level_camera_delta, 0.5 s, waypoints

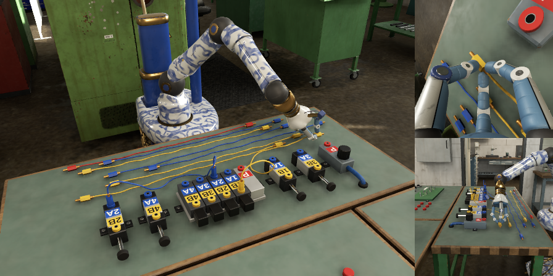R 360 658 1063, 62 76 22, -68 65 -34, 10, tips 0 -17 147, 10 5 145, -10 5 146. Base. Camera 701, -2 53 85, 100 3 0

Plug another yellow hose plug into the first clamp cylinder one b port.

R458444426455471536490t500499500i492499497m507500497 B500500500
